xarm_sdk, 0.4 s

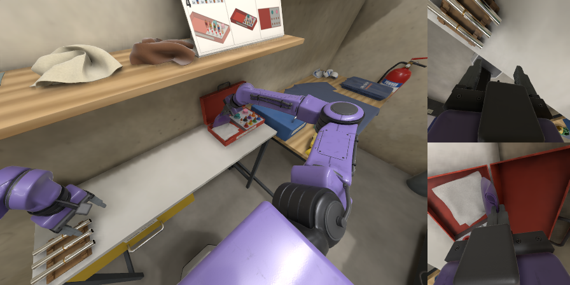R 599 -507 130, 59 0 -81, 81 0 59, 5. L 449 180 132, -1 0 -100, 50 -87 0, 74. Base. Head -38 48. Camera 113 -49 615, 53 -41 -74, -62 -79 0
right.set_servo_cartesian([599.1, -507.1, 129.6, 143.9, -0.1, 90.2])
right.set_gripper_position(44)
left.set_servo_cartesian([448.8, 179.9, 131.6, -179.8, 0.4, 30.0])
left.set_gripper_position(668)
base.move(0.0, 0.0, 0.0)
head.move(-38.1, 48.0)

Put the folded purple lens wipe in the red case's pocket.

right.set_servo_cartesian([573.3, -507.0, 107.1, 140.0, -0.3, 90.2])
right.set_gripper_position(55)
left.set_servo_cartesian([448.4, 179.8, 131.8, -179.8, 0.4, 30.0])
base.move(-0.1, 0.0, 0.0)
